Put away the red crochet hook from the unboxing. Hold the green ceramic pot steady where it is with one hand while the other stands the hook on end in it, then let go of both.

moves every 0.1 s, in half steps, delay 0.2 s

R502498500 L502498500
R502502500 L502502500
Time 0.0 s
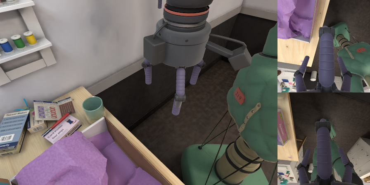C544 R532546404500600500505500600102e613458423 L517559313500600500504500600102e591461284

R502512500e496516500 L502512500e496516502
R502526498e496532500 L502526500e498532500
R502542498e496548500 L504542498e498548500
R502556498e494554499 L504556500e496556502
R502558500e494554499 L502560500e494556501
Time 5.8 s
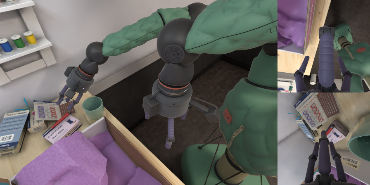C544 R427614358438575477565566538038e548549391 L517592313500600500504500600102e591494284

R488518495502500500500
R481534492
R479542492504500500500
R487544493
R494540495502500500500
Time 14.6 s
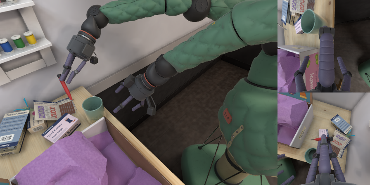C544 R437584359455560434416446509014e552542404 L480618358431573501535532588102e572515313

R541498512535448530500 L466520503497506514500
R537504512530454525500 L470518501499504510500
R531508507524464520500 L474512499499502508500
R524506504517474516500 L482512498
R514500503511484509500
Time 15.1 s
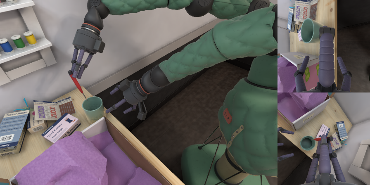C544 R445583362466569436437433462014e554539405 L472624361424565503536538585102e567524316

R508498501 L496500498
L500498498
hold
hold
hold
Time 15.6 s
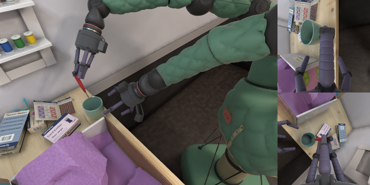C544 R447584363468571437445432451014e554538405 L470625361423564503536539585102e565527316

hold
L504496498
R504496496 L504494498
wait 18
L488502501
L474506501
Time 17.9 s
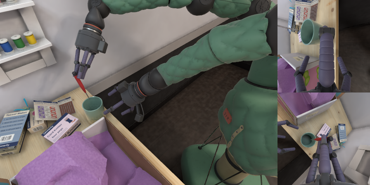C544 R447584363468571437445432452014e554538405 L470625360423564503536539585102e566526316

R502498500 L454512501
L444512500502502498500
L442508500
L448500501
L460496502
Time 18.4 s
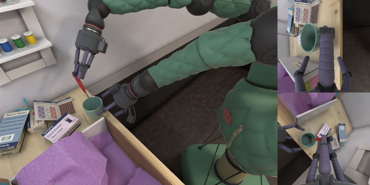C544 R447584363468571437445432452014e554538405 L461628361424565504536538585102e562530317

L472494501500500502500
L486496499
hold
hold
hold
